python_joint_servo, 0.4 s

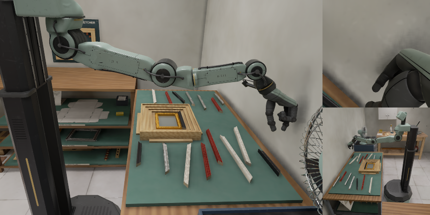R joints 12 71 31 -3 -62 -18, 934 -187 193, 4 -26 -97, 100 4 3, 11, tips 19 35 149, 21 77 150, 8 52 90, -13 48 79. Torso joints 595. Base. Camera 404 -972 614, 6 91 -40, 100 -5 4
arm.servo_j([0.206, 1.246, 0.549, -0.057, -1.079, -0.322])
arm.gripper.move(0.011)
arm.move_thumb(0.019, 0.035, 0.149)
arm.move_index(0.021, 0.077, 0.150)
arm.move_middle(0.008, 0.052, 0.090)
arm.move_ring(-0.013, 0.048, 0.079)
torso.move(0.595)
base.move(0.000, 0.000, 0.000)

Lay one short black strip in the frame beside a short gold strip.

arm.servo_j([0.207, 1.254, 0.551, -0.057, -1.089, -0.323])
arm.move_thumb(0.020, 0.035, 0.149)
arm.move_index(0.021, 0.078, 0.150)
torso.move(0.547)
